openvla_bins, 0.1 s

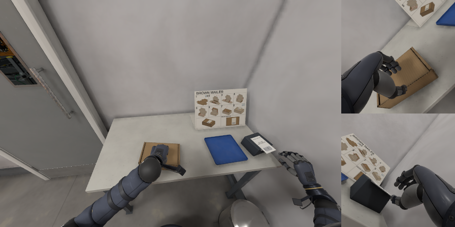R 610 241 623, -2 -27 96, -14 -95 -27, 22, tips 15 28 125, 21 66 125, 4 65 126, -13 66 122, -28 68 109. L -31 232 584, 3 65 76, -15 75 -64, 40, tips 15 -19 125, 21 -75 126, 4 -74 126, -12 -75 121, -27 -77 109. Base. Camera 1457, 0 -77 -64

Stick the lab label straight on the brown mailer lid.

125 127 137 128 128 128 65 128 127 128 128 129 129 129 129 128 128 129 127 128 130 128 128 128 128 128 128 128 106 128 128 128 128 128 128 128 128 128 128 128 128 128 128 128 128 128 128
